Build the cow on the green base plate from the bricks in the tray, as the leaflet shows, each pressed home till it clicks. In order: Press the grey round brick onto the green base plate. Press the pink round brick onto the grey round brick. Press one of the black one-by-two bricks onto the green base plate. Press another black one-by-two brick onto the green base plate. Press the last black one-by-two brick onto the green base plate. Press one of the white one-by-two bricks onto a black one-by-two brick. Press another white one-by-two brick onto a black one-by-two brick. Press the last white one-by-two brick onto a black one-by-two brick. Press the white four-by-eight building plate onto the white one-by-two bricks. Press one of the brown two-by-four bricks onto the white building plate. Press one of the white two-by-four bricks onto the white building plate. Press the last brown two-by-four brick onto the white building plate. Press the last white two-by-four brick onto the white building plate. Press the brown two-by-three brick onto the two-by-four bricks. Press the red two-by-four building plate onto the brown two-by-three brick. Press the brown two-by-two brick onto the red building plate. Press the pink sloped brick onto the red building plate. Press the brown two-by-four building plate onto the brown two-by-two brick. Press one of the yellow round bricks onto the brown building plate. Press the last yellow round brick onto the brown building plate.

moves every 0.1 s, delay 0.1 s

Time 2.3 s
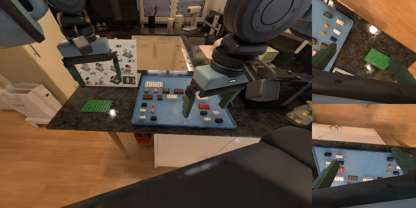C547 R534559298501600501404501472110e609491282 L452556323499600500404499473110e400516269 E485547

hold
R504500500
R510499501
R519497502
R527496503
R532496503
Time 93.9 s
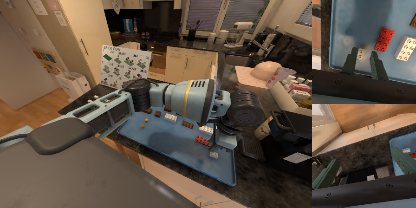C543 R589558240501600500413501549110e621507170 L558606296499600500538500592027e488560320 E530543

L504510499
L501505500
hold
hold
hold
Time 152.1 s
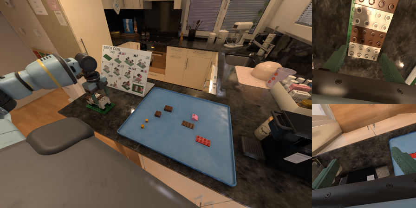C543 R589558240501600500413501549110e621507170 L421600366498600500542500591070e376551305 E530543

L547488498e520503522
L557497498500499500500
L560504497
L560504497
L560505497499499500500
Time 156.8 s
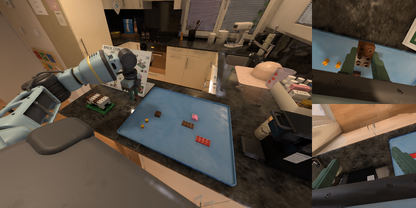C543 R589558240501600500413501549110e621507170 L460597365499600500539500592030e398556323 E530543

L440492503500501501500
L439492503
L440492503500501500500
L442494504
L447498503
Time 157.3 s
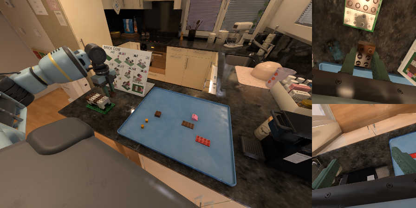C543 R589558240501600500413501549110e621507170 L428592366499600500541500591030e380551308 E530543

L463507502
L480514501
L492513501
L497508501
L500504500
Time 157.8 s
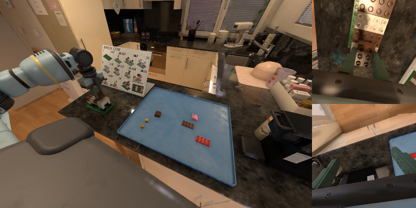C543 R589558240501600500413501549110e621507170 L416597366499600500541501591030e375549303 E530543

hold
hold
hold
L500503501500501500500
L500505502501501500500
L500506501
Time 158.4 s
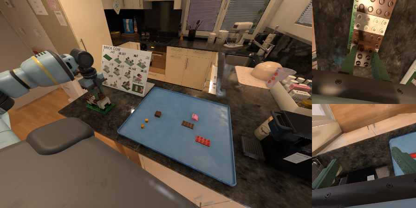C543 R589558240501600500413501549110e621507170 L416599367499600500542500591030e375549303 E530543

L500506500
L500506500
L500507500
L500508500499500500500
L500512500
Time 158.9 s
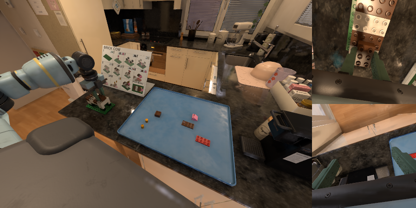C543 R589558240501600500413501549110e621507171 L416601367499600501542500591030e375550303 E530543

L500514500
L500514500498500501500
hold
hold
hold
L500509500499500501500
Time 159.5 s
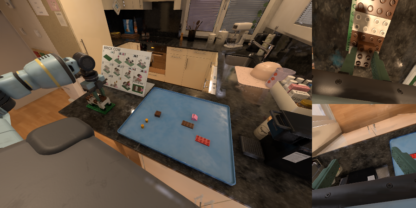C543 R589559240501600500413501549110e621507171 L416602367499600501542500591030e375550304 E530543

L500504500500500500500
L500502500
L500501500500501500510
L500501500500501500508
L500501500500500500500
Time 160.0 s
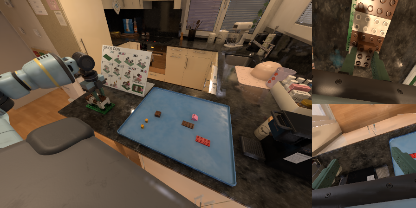C543 R589558240501600500413501549110e621507170 L416601366499600500542500591038e375550303 E530543

hold
L500498500
L500490500
L503481499
L518477493
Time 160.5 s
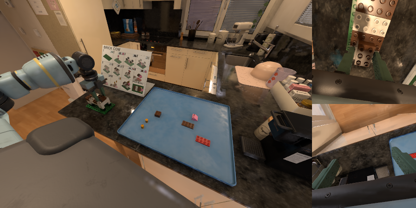C543 R589558240501600500413501549110e621507170 L416599366499600501542500591038e375549303 E530543

L535480485500500500505
L549489480e512503514
L556499477499501500500e517504519
L559505476e523506523
L559506475e526508524
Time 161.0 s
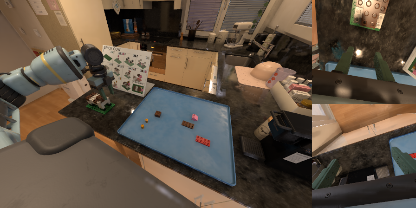C543 R589558240501600500413501549110e621507170 L439592357499600501543500590043e383551311 E530543

L559505475
L559506475
L559505475
L559505475
L558506475499501500500e548508523
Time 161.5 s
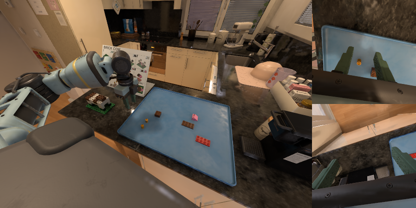C543 R589558240501600500413501549110e621507170 L472595344499600501543500590043e403557326 E530543

L558506475e551506520
L559505476
L559505476e555500513
L558505475e555494509
L558505475500501499500e557496504
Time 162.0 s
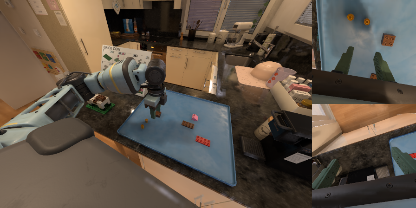C543 R589558240501600500413501549110e621507170 L504598331499600500543500590043e433558334 E530543

L558506475
L558506475
L558505475
L558506476
L553509478
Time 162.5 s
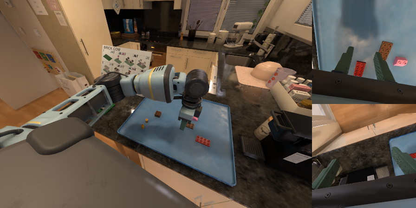C543 R589559240501600500413501549110e621507170 L536602318499600500544500590043e466559331 E530543

L545513481
L530516487501501499500e528503487
L515516494
L505510499
L501505501
